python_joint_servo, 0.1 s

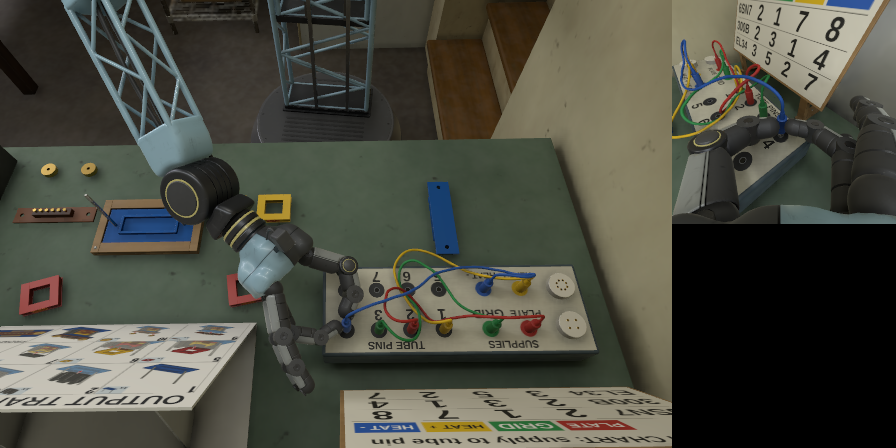R joints 31 90 50 72 55 26 -52, 971 174 94, 52 79 -32, 84 -55 1, 6, tips 0 -18 159, 30 95 177, 0 11 161, -30 95 176. Torso joints 699. Camera 1130 192 678, -48 -7 -88, -12 99 -2
arm.servo_j([0.546, 1.578, 0.876, 1.263, 0.966, 0.447, -0.904])
arm.gripper.move(0.006)
arm.move_thumb(0.000, -0.018, 0.159)
arm.move_index(0.030, 0.095, 0.177)
arm.move_middle(0.000, 0.011, 0.161)
arm.move_ring(-0.030, 0.095, 0.176)
torso.move(0.699)

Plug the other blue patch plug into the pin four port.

arm.servo_j([0.501, 1.487, 0.810, 1.300, 0.964, 0.364, -0.829])
arm.gripper.move(0.004)
arm.move_thumb(0.000, -0.019, 0.158)
arm.move_index(0.030, 0.094, 0.176)
arm.move_ring(-0.030, 0.095, 0.177)
